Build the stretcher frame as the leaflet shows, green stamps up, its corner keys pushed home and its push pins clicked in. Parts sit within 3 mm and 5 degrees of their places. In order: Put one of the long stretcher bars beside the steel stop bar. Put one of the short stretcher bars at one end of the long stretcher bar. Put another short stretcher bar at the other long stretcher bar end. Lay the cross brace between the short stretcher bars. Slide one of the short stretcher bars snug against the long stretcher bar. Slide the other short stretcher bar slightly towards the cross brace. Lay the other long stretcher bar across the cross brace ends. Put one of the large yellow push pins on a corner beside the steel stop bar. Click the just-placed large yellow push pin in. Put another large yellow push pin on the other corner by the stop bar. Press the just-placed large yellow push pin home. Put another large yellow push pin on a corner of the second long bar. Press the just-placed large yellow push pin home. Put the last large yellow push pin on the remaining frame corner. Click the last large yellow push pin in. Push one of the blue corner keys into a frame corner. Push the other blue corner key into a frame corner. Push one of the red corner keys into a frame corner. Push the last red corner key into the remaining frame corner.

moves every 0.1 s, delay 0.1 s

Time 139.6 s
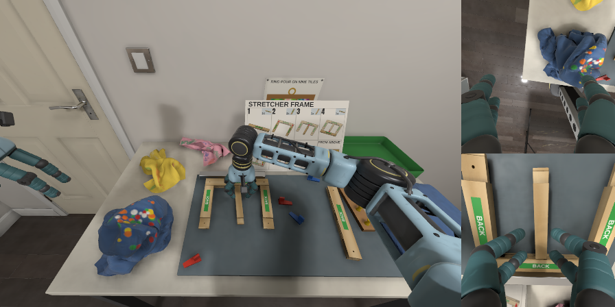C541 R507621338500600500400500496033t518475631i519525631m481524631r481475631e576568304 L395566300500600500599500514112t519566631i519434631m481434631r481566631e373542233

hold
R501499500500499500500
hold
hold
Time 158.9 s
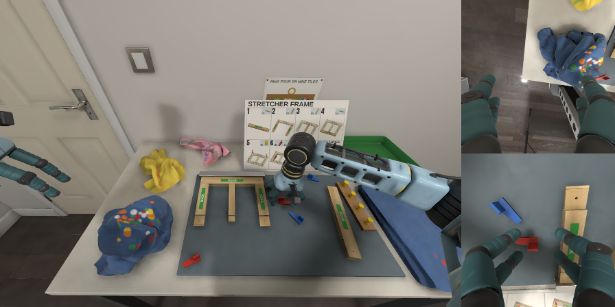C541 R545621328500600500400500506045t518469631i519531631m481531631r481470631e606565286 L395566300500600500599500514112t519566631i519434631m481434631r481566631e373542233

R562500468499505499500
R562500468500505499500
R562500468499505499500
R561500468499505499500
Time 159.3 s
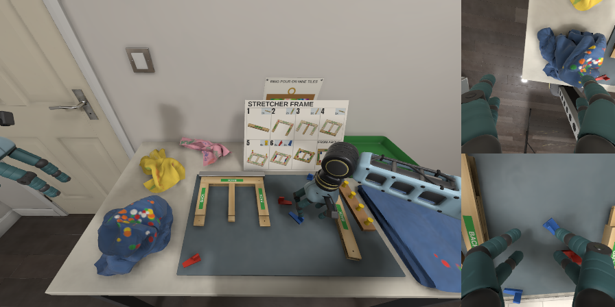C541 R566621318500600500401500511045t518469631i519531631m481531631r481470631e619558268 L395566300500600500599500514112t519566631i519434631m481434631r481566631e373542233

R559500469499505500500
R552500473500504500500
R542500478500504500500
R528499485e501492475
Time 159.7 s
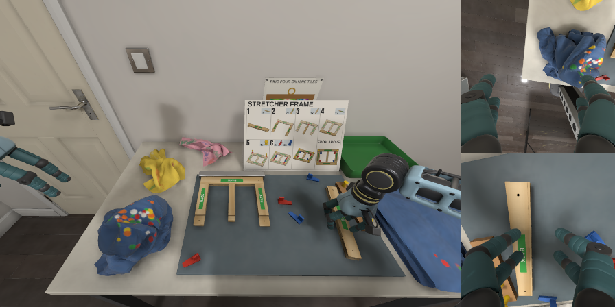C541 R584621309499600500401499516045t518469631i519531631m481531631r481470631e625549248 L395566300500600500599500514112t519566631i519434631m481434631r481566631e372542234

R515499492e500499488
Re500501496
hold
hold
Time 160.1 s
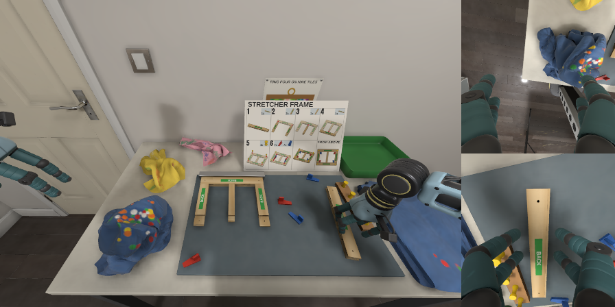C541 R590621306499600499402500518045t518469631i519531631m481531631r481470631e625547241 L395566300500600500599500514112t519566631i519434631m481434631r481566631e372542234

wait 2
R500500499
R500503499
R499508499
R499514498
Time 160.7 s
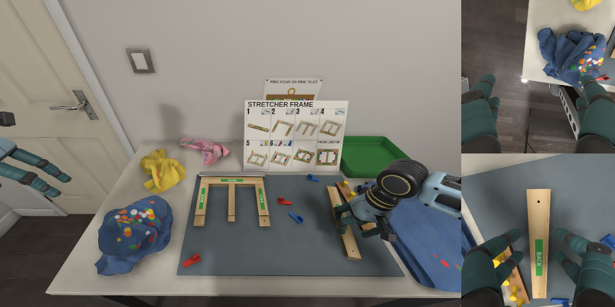C541 R590622306500600499402500518045t518469631i519531631m481531631r481470631e625547241 L395566300500600500599500514112t519566631i519434631m481434631r481566631e373542234

R499519498
R499520498
R500518499
R500512499
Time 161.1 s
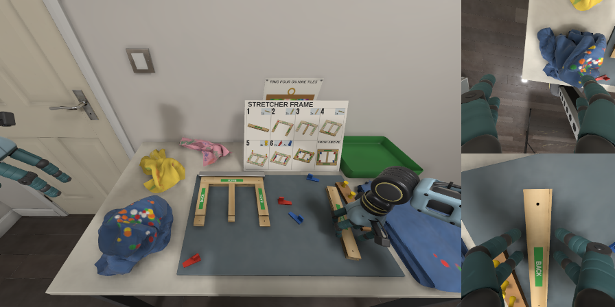C541 R589628306500600499402500518045t518469631i519531631m481531631r481470631e625548243 L395566300500600500599500514112t519566631i519434631m481434631r481566631e372542234

hold
R500502499
hold
Rt500504500i500495500m500496500r500504500
hold
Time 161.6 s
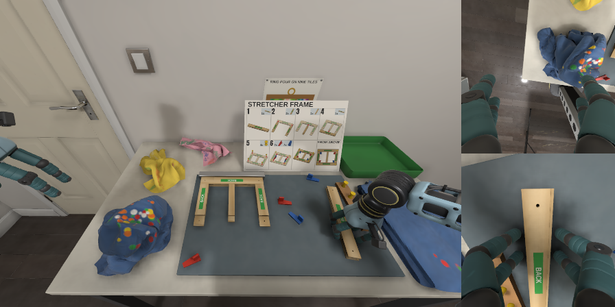C541 R589630306500600499402500518045t518469631i519531631m481531631r481470631e625548244 L395566300500600500599500514112t519566631i519434631m481434631r481566631e373542234

Rt500504500i500495500m500496500r500504500
Rt500504500i500495500m500496500r500504500
Rt500504500i500495500m500496500r500504500
Rt500504500i500495500m500496500r500504500
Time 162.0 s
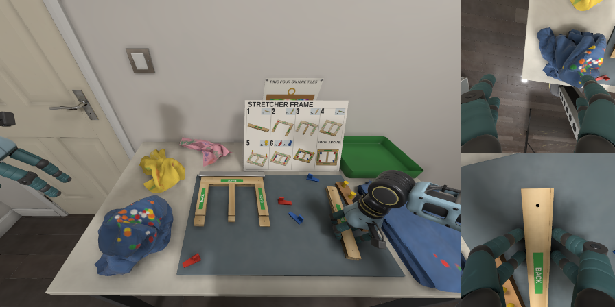C541 R589630306500600499402500518034t518474631i519525631m481527631r481474631e625548244 L395566300500600500599500514112t519566631i519434631m481434631r481566631e373542234

Rt500499500i500501500m500496500r500504500
Rt500499500i500499500m500500501r500500501
Rt500507498i500488496m500490497r500510497
Rt500515495i500477491m500479492r500522492
Rt500520493i500470487m500471487r500529487
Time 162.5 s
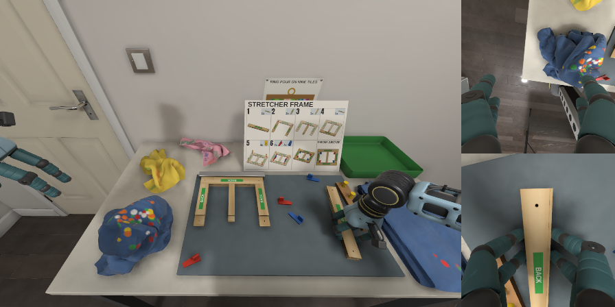C541 R589630306500600499402500518029t518477630i519522631m481523631r481477631e625548244 L395566300500600500599500514112t519566631i519434631m481434631r481566631e373542234

Rt500518494
Ri500472488m500473489
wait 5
R499499499
hold
hold
hold
R499490499
R495481499500502499500
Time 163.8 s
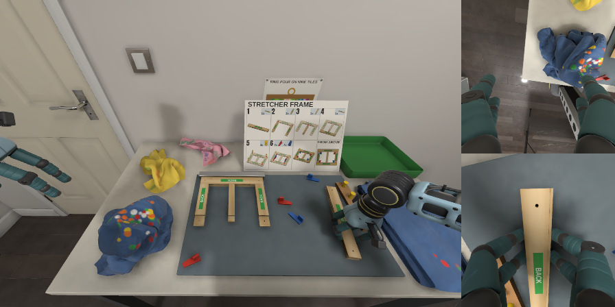C541 R589630306500600499402500518027t518478630i519522630m481522630r481478630e625548244 L395566300500600500599500514112t519566631i519434631m481434631r481566631e372542234

R480476499500508499500
R464476499500514500500
R450483499500519500500
R443490499500522500500
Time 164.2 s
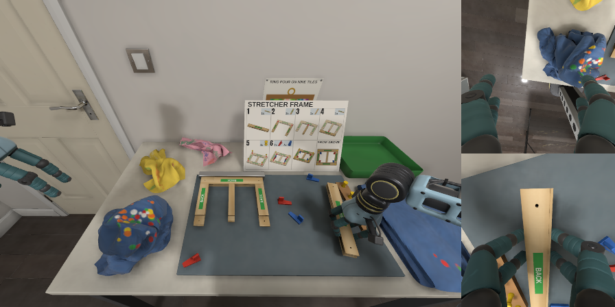C541 R584624306500600499403501526027t518478630i519522630m481522630r481478630e625548245 L395566300500600500599500514112t519566631i519434631m481434631r481566631e372542234

R439496499500524500500
R437498498500524501500
R437499498501525501500
R437499498501525501500
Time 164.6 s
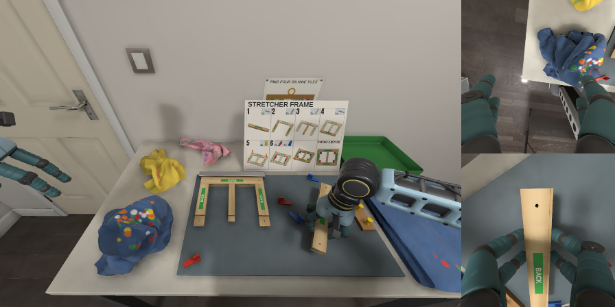C541 R564621306501600499413501550027t518478630i519522630m481522630r481478630e623555259 L395566300500600500599500514112t519566631i519434631m481434631r481566631e373542234

R437499498500525501500
R437499498500525501500e464522554
R437499498500525500500
R438499498500524500500
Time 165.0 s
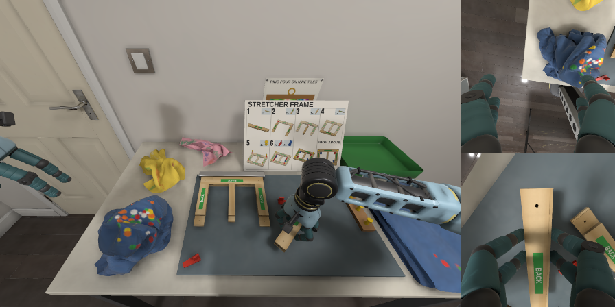C541 R543621306500600499431501572027t518478630i519522630m481522630r481478630e613563277 L395566300500600500599500514112t519566631i519434631m481434631r481566631e373542234

R438499498500524500500
R438499498501525501500
R437500498501525501500
R437500498501525501500
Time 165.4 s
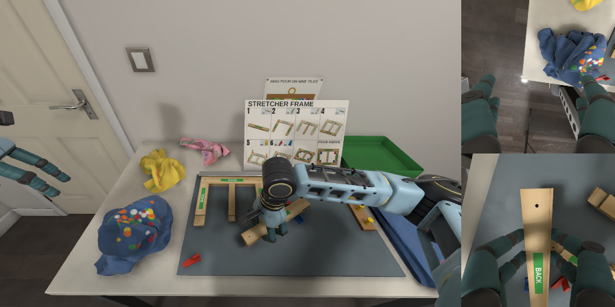C541 R522621305501600499454502589027t518478630i519522630m481522630r481478630e597569293 L395566300500600500599500514112t519566631i519434631m481434631r481566631e373542233

R437500498500525501500
R439501498500524501500e440507519
R443506498500523501500e444509512
R449513498501520501500e451509507
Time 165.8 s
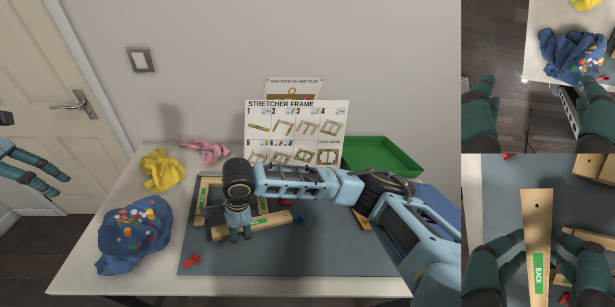C541 R501621305501600499481502598027t518478630i519522630m481522630r481478630e576574302 L395566300500600500599500514112t519566631i519434631m481434631r481566631e373542233

R465519499501515501500
R481521499
R494516500
hold
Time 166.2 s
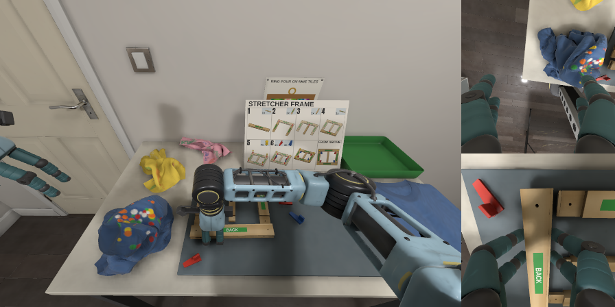C541 R487626305501600499500501600027t518478630i519522630m481522630r481478630e563577303 L395566300500600500599500514112t519566631i519434631m481434631r481566631e373542233

hold
hold
hold
hold
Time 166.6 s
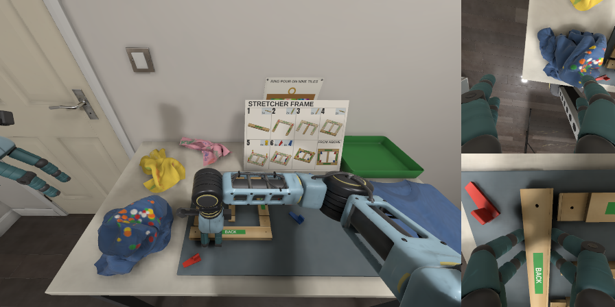C541 R486629305500600499501501600027t518478630i519522630m481522630r481478630e563578303 L395566300500600500599500514112t519566631i519434631m481434631r481566631e373542233

hold
hold
R502500499
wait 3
R502501502
R504503504500501499500
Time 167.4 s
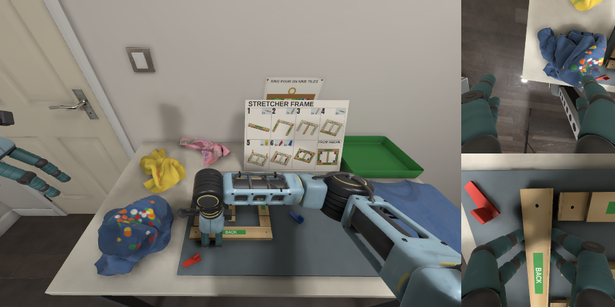C541 R487629305500600499501501600027t518478630i519522630m481522630r481478630e563578303 L395566300500600500599500514112t519566631i519434631m481434631r481566631e373542233

R504504507
R503503509
R502502512501501500500
R502500515
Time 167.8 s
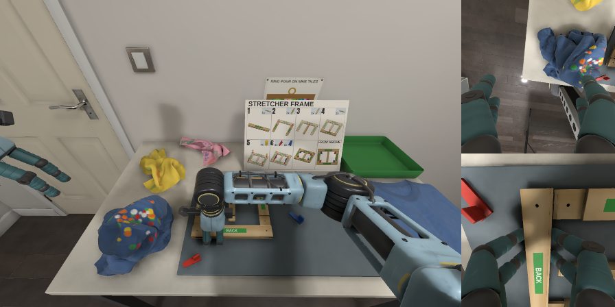C541 R488630307501600499501501600027t518478630i519522630m481522630r481478630e564578303 L395566300500600500599500514112t519566631i519434631m481434631r481566631e373542233

R502500518
R501500518
R501500516
R501500512
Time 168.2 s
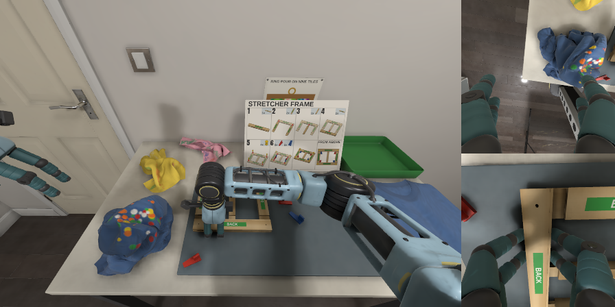C541 R488630313500600500502500600027t518478630i519521630m481522630r481478630e563578303 L395566300500600500599500514112t519566631i519434631m481434631r481566631e373542234

hold
hold
hold
hold
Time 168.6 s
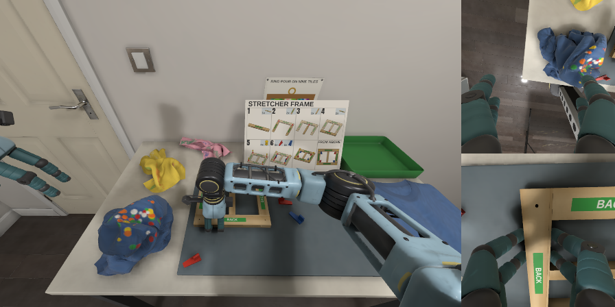C541 R488630316500600500502500600027t518477630i519521630m481522630r481478630e563577303 L395566300500600500599500514112t519566631i519434631m481434631r481566631e373542234

Rt500509497i500485495m500486495r500514495
Rt500499500i500499500m500501500r500501500
R501500500t500498500i500502500m500502500r500498500
Rt500497500i500504500m500504500r500496500
Rt500495500i500507500m500506500r500494500
Rt500494501i500507500m500506500r500494500
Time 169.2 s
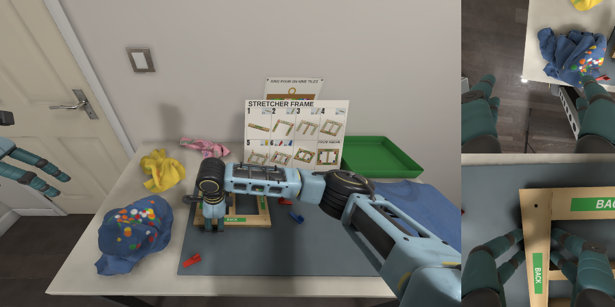C541 R488630316500600500502500600034t518474630i519524631m481525630r481474631e563577303 L395566300500600500599500514112t519566631i519434631m481434631r481566631e373542234

Rt500496501r500496500
hold
R501497499
R501494499
R501488499
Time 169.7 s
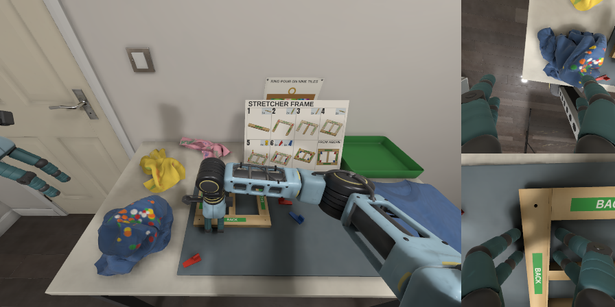C541 R488630316501600500502500600045t518469631i519530631m481530630r481469631e563577303 L395566300500600500599500514112t519566631i519434631m481434631r481566631e373542233

R502481499500499500500
R511474502500496500500t500511500i500490500m500490500r500511500
R526470507500491499500t500505499i500493499m500494499r500507499
R542474513500485498500t500503500i500497500m500497500r500503500e533482500
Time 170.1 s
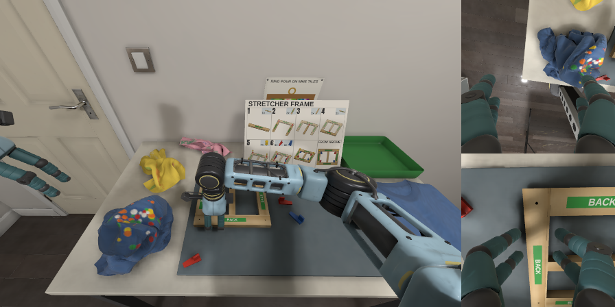C541 R489625316500600500501500600041t518471631i519529631m481528631r481471631e564575304 L395566300500600500599500514112t519566631i519434631m481434631r481566631e373542233

R555481517500480497500t500504500i500496500m500497500r500504500
R563489519501477496500i500497501m500497501
R566495520501476495500t500504500i500496501
R567498520501476495500t500503499i500495499m500496499r500505499
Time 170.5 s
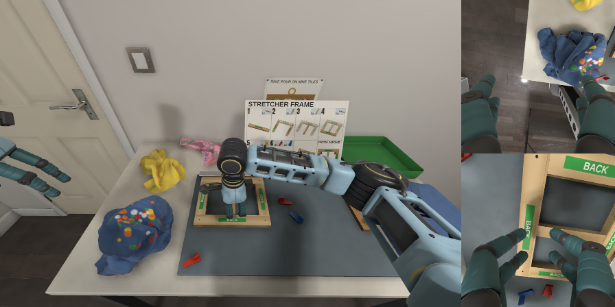C541 R504618321503600501481500598028t518478631i519522631m481523630r481478631e577570303 L395566300500600500599500514112t519566631i519434631m481434631r481566631e373542233

R567500520501476495500t500511497i500484495m500484495r500516495
R567500520501475496500t500504499i500494498m500494499r500505499
R567500520502475496500t500497501i500504501m500503501r500496501
R567500520502476496500r500492503
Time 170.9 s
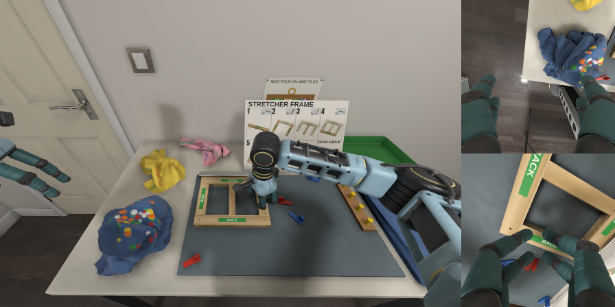C541 R526618328507600503454500589010t518486629i519512628m481513628r481488628e593567296 L395566300500600500599500514112t519566631i519434631m481434631r481566631e373542233

R567500520503476496500i500506502e537486471
R567499520503476497500e534485470
R567499520503476497500
R566499519503476497500
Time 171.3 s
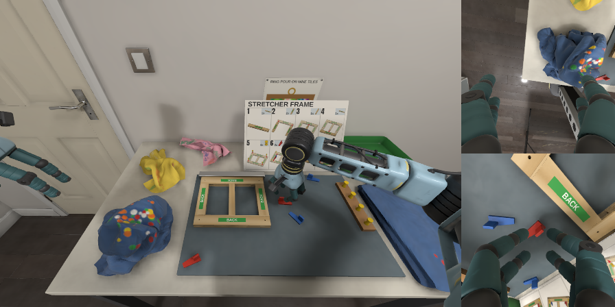C541 R548618335508599508431500572023t518480631i519519631m481520630r481481631e606562286 L395566300500600500599500514112t519566631i519434631m481434631r481566631e373542233

R566499520503475497500m500500501
R566500519504475497500
R567500520504475497500
R567500519504476497500
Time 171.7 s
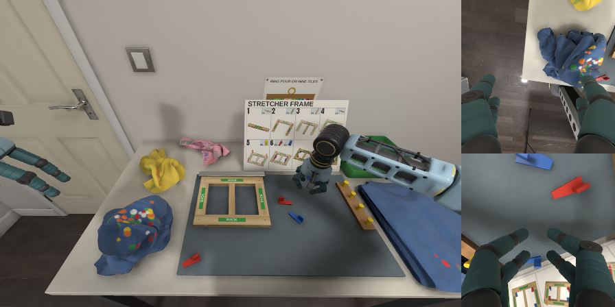C541 R570617342507599514413499550023t518480631i519520631m481520631r481480631e615559276 L395565300500600500599500514112t519566631i519434631m481434631r481566631e373542233

R567499519504476498500
R565499519504476498500
R564499519504476499500
R557499517504479499500
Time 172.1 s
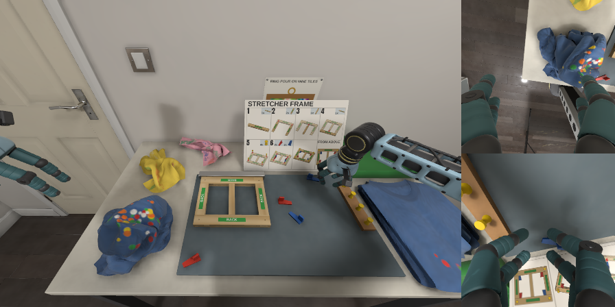C541 R592617349504598520403500524023t518480631i519520631m481520631r481480631e619557268 L395565300500600500599500514112t519566631i519434631m481434631r481566631e373542233

R546499513503483499500
R531499509503488499500
hold
hold
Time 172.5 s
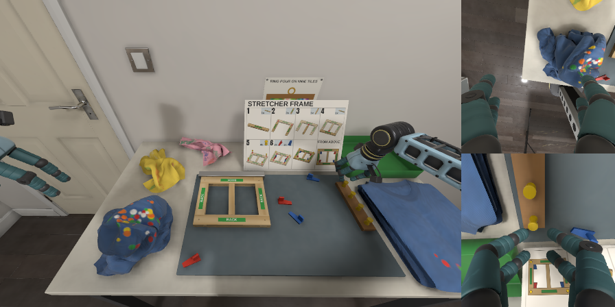C541 R609617354500597523400499503023t518480631i519520631m481520631r481480631e620556266 L395565300500600500599500514112t519566631i519434631m481434631r481566631e372542233

hold
hold
R500500499
R500501499
R499508498
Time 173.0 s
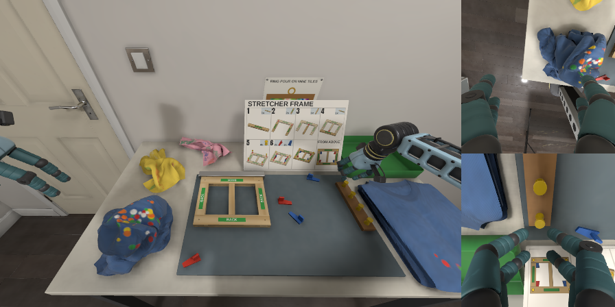C541 R610617355500597524400500501023t518480631i519520631m481520631r481480631e620556266 L395565300500600500599500514112t519566631i519434631m481434631r481566631e372542233

R497517497
R497521497
R498520498
R499513499
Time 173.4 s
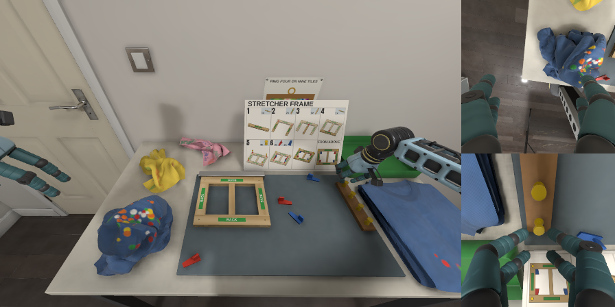C541 R610622354500597524400500501023t518480631i519520631m481520631r481480631e620557266 L395565300500600500599500514112t519566631i519434631m481434631r481566631e372542234

hold
hold
Rt500504500i500495500m500494500r500505500
hold
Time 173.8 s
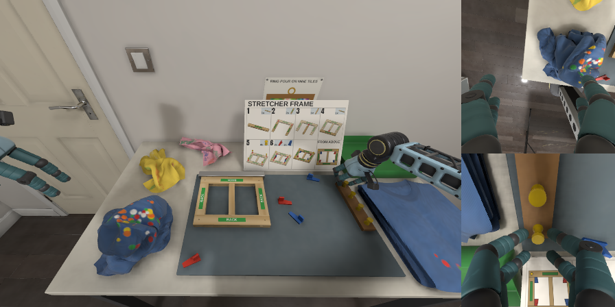C541 R610625354500597524400500501023t518480631i519520631m481520631r481480631e620558266 L395565300500600500599500514112t519566631i519434631m481434631r481566631e372542233

Rt500504500i500495500m500494500r500505500
Rt500504500i500495500m500494500r500505500
Rt500504500i500495500m500494500r500505500
Rt500504500i500495500m500494500r500505500
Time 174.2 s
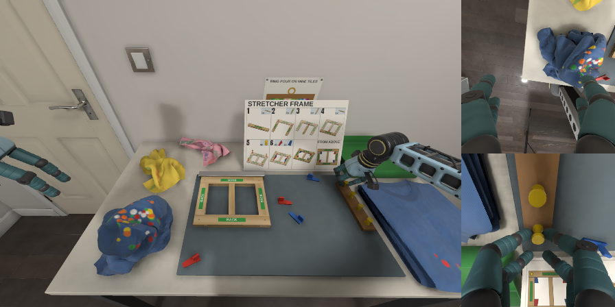C541 R610625354500597524400500501013t518485631i519514631m481513631r481486631e620558266 L395565300500600500599500514112t519566631i519434631m481434631r481566631e372542233

Rt500504500i500495500m500494500r500505500
Rt500499500i500501500m500494500r500505500
Rt500499500i500501500r500505500
Rt500503499i500495498m500496498r500503498
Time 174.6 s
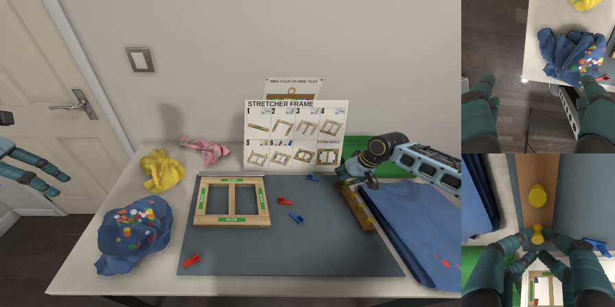C541 R610625354500597524400500501007t518487631i519511632m481506632r481491631e620558266 L395565300500600500599500514112t519566631i519434631m481434631r481566631e372542234

Rt500507498i500489496m500492495r500508496
Rt500510497i500485494m500488493r500512494
Rt500509496m500488493r500512494
hold
Rt500506498i500490496m500492496r500508496
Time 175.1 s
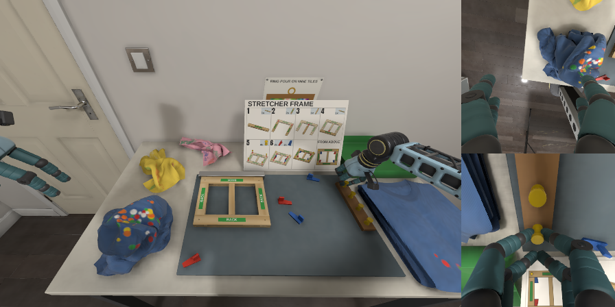C541 R610625354500597524400500501005t518489631i519510631m481504630r481493631e620558266 L395565300500600500599500514112t519566631i519434631m481434631r481566631e372542234

Rt500503499i500493498m500496498r500504498
hold
hold
Ri500493497
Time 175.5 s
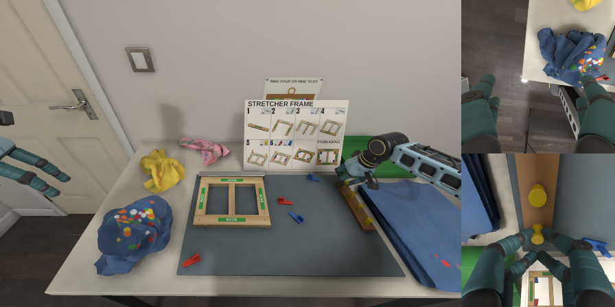C541 R610625354500597524400500501006t518488631i519510632m481505630r481493631e620558266 L395565300500600500599500514112t519566631i519434631m481434631r481566631e372542233

hold
R499499499
hold
hold
hold
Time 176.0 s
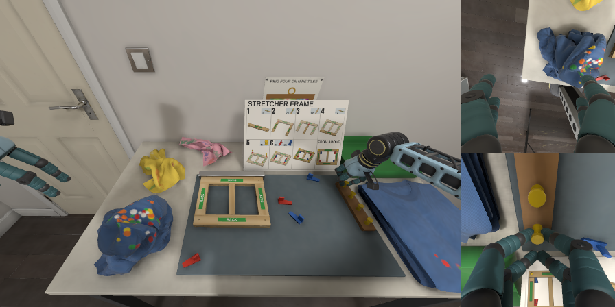C541 R610625354500597524400500501005t518488631i519510631m481505630r481493631e620558266 L395565300500600500599500514112t519566631i519434631m481434631r481566631e372542233

R500493499
R500485499
R500473499
R499463499
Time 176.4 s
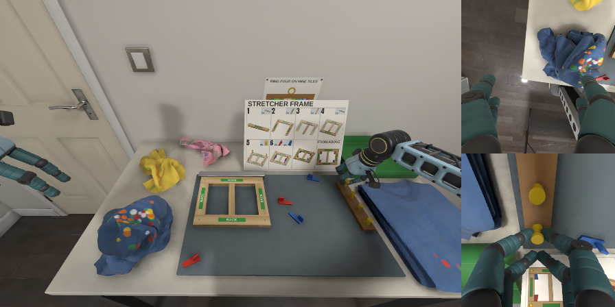C541 R610622354500597524400500501005t518488631i519510631m481505630r481493631e620557266 L395565300500600500599500514112t519566631i519434631m481434631r481566631e372542233

R496457499
R492456499i500493497m500494498r500506498
R477461501499498500500t500505498i500491496m500493497r500507497e498493508
R460467502499495500500t500506498i500490496m500492497r500508497
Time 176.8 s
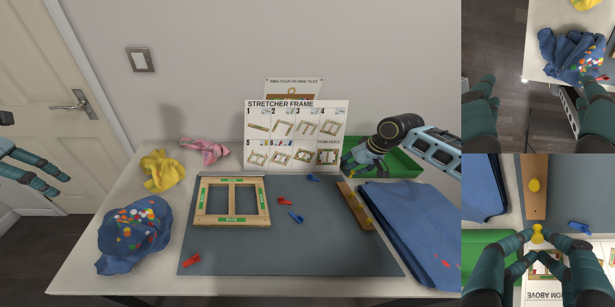C541 R608609354500597525400500501005t518488631i519510631m481505631r481493631e620555265 L395565300500600500599500514112t519566631i519434631m481434631r481566631e372542234

R446476503500493500500t500507497i500489495m500490495r500509495
R437484503500493500500t500508497i500488495m500489495r500511495
R434489504500492500500t500509497i500486494m500488494r500512495
R433493504500492500500t500506498i500490496m500492496r500508497
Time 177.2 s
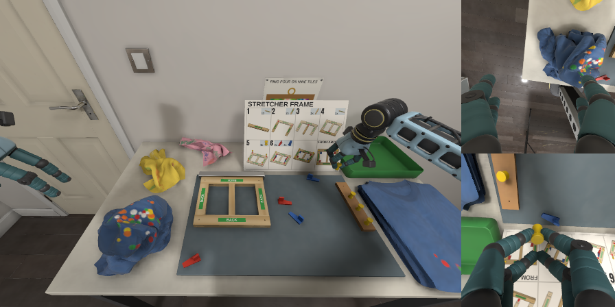C541 R590601356499597524400500494005t518489631i519510631m481505631r481493630e618555270 L395566300500600500599500514112t519566631i519434631m481434631r481566631e373542233

R432496504500492501500t500503499i500494497m500496498r500504498
R432498503500492501500e478502532
R432499503500492501500m500495498
R433499503500492500500
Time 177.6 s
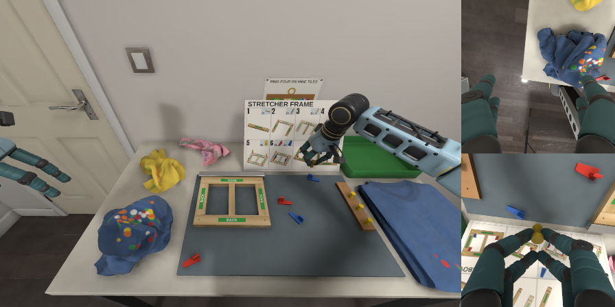C541 R567600357497597524401500484006t518488631i519510631m481505631r481492631e612556280 L395566300500600500599500514112t519566631i519434631m481434631r481566631e373542233

R433500503500492500500
R433502504500492501500i500493498
R433506504500492501500
R436510503500492501500
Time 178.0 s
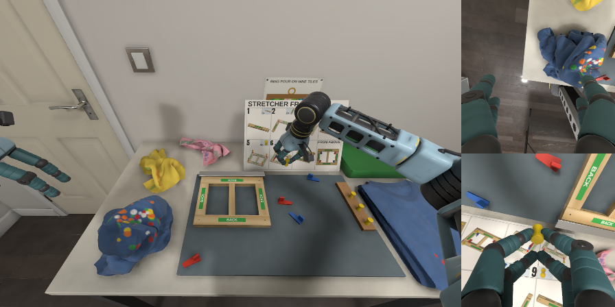C541 R545600359495597523403500475006t518488631i519510631m481505631r481492630e603557291 L395566300500600500599500514112t519566631i519434631m481434631r481566631e373542233

R445517502501494501500
R458523501501495500500t500505498i500491496m500493497r500507497
R475532500t500506498i500490496m500492496r500508497e482510509
R489538500t500507497i500488495m500491495r500510496
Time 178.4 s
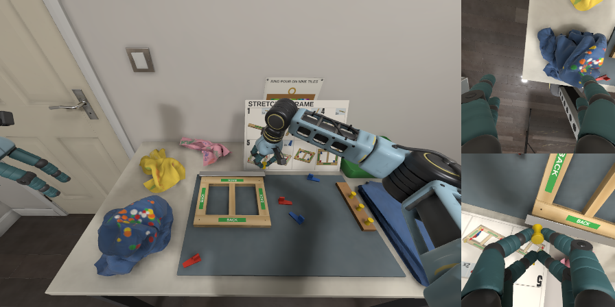C541 R527607360493597523405501469005t518488631i519510631m481505631r481492630e591560299 L395566300500600500599500514112t519566631i519434631m481434631r481566631e373542233

R497536499t500508497i500487494m500489495r500511495
R500529499t500509496m500488494r500512494
R501518499i500486494
Rt500506498i500490496m500492497r500508497
